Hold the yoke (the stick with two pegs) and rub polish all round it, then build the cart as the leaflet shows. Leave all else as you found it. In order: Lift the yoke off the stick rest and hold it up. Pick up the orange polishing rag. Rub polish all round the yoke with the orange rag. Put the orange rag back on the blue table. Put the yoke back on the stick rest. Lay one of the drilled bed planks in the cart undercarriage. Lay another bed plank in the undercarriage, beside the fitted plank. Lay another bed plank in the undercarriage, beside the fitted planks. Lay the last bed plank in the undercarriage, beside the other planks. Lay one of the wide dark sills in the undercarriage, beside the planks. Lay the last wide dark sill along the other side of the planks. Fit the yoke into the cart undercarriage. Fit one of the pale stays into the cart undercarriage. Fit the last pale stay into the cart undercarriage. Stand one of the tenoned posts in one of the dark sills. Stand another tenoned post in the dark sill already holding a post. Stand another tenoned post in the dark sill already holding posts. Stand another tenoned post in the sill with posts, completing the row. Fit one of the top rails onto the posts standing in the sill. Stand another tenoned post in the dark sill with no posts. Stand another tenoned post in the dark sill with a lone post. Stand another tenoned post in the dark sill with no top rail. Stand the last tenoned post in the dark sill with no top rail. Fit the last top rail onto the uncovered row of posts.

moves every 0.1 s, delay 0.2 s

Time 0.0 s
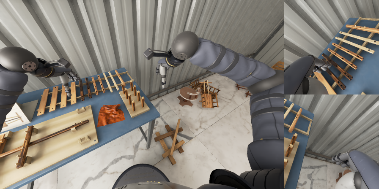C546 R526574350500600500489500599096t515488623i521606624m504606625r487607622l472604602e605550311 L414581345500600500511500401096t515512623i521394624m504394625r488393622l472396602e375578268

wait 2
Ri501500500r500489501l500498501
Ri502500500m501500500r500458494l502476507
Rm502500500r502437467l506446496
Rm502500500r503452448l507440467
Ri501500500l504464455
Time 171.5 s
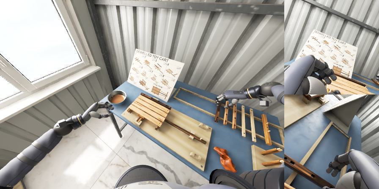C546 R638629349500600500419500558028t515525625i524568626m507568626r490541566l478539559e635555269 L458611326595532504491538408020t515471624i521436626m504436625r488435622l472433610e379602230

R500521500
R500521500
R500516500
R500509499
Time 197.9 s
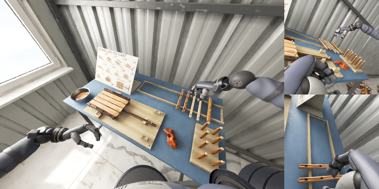C546 R591608349499600500444499583028t515525625i524568625m507568625r490540566l478539559e638553258 L446616288579533449442516420020t515471624i521436626m504436625r488435622l472433610e370586222

R545519505500481499500
R544523503500481500500
R541527501500482500500
R536530498500484499500
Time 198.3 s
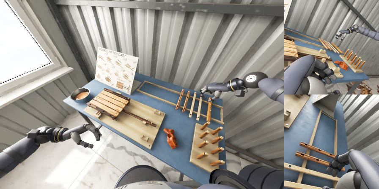C546 R609615351499600500426500567028t515525625i524568625m507568625r490540566l478539559e638553260 L446616288580533449442516420020t515471624i521436626m504436625r488435622l472433610e370586222

R528528497501487499500
R519523496501490499500
R509513497
R503504499
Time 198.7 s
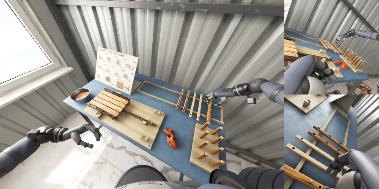C546 R621627349500600500414500551028t515525625i524568625m507568625r490540566l478539559e636553266 L446616288579533449442516420020t515471624i521436626m504436625r488435622l472433610e370586222

R500500500500500500500
hold
hold
R499510501
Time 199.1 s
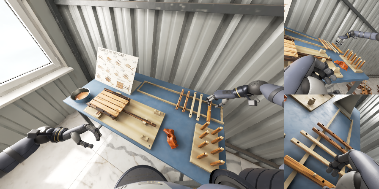C546 R622628349500600500413500550028t515525625i524568625m507568625r490540566l478539559e636553267 L446616288579533449442516420020t515471624i521436626m504436625r488435622l472433610e370586222

R499520501500499500500
R500522501
R500517500
R500509500
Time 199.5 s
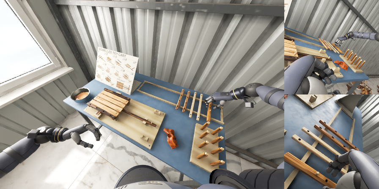C546 R622635350500600500413500549028t515525625i524568625m507568625r490540566l478539559e635554270 L446616288579533449442516420020t515471624i521436626m504436625r488435622l472433610e370586222

hold
hold
Rt500505499i500496500m500496500
Rt500506499i500495500
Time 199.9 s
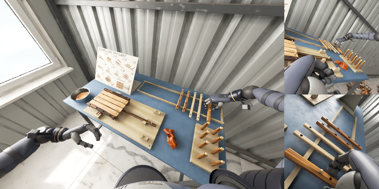C546 R622637350500600500413500549027t515526625i524568625m507568625r490540566l478539559e635555271 L446616288579533449442516420020t515471624i521436626m504436625r488435622l472433610e370586222

Rt500505500i500495500m500495500
Rt500503500i500495500m500495500
Rt500503500i500495500m500495500
Rt500504500i500495500m500495500
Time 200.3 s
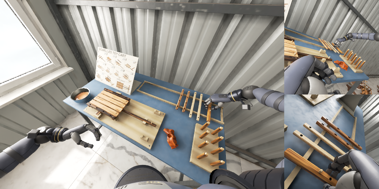C546 R622637350500600500413500549016t515531624i524561626m507562625r490540566l478539559e635555271 L446616288579533449442516420020t515471624i521436626m504436625r488435622l472433610e370586222

Rt500501500i500499500m500499500
Rt500506498i499498499m499498499r500500499
Rt501511497i499495498m499496498r500500497l501501498
Rt501513496i499494498m500495497l501501497
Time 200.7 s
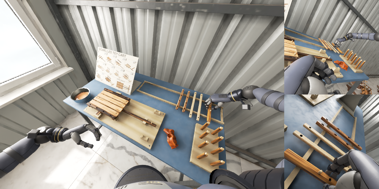C546 R622637350500600500413500549014t515531625i524560626m506560626r490540566l478539559e635555271 L446616288579533449442516420020t515471624i521436626m504436625r488435622l472433610e370586222

R500499500t501513496i499493498m500494497r500500497
R499490500r500500497l501500498
R496479499l500500498
R484472497r500500497l500500498
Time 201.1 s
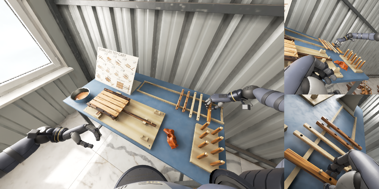C546 R622636350500600500413500549013t515533624i524560626m506560625r490540562l479540556e635554270 L446616288579533449442516420020t515471624i521436626m504436625r488435622l472433610e370586222

R470469495
R461469495r500501497l500501498
R458471494
R456474493
